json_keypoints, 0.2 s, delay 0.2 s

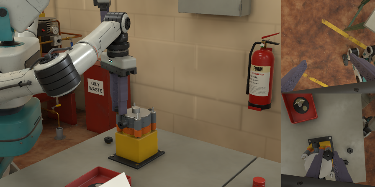R 426 -136 162, 0 1 -100, -55 84 1, 28. L 351 445 296, 0 0 -100, 0 -100 0, 128. Camera 484 -1299 572, 1 95 -30, 100 -1 -2
{"right": {"points": [426.9, -137.2, 281.8, 439.6, -156.5, 161.6, 413.1, -116.0, 162.0]}, "left": {"points": [350.8, 444.7, 415.8, 350.9, 370.6, 295.9, 350.9, 518.6, 295.7]}}

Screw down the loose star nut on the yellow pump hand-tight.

{"right": {"points": [426.4, -136.0, 281.8, 431.5, -144.4, 161.7, 420.9, -127.5, 161.8]}, "left": {"points": [350.7, 444.8, 415.7, 350.7, 370.7, 295.8, 350.7, 518.7, 295.7]}}
